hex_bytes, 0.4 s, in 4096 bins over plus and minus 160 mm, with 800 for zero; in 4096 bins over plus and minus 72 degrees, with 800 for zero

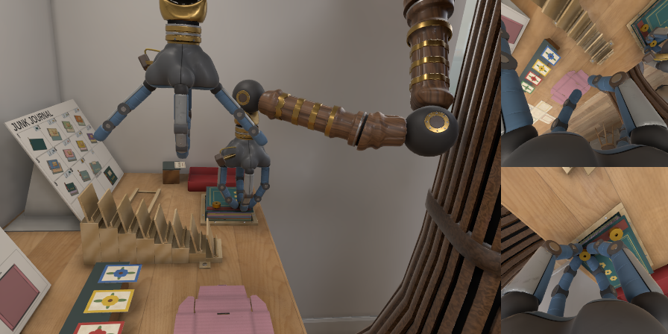R 1 375 863, 0 100 0, -21 0 98, 20, tips 0 -19 179, 20 0 179, -1 21 180, -20 0 179. L -115 166 623, 0 100 1, -12 -1 99, 24, tips 0 22 179, 146 0 157, 0 -21 178, -146 0 158. Base. Camera 434, 2 30 95, 100 -6 0

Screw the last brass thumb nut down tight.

7FF8048008027FF7F8FC080084A7D77968037CB80378A7BD8718007CB7FF8047FF800800800E04800800800800800800800800800800800800800800800
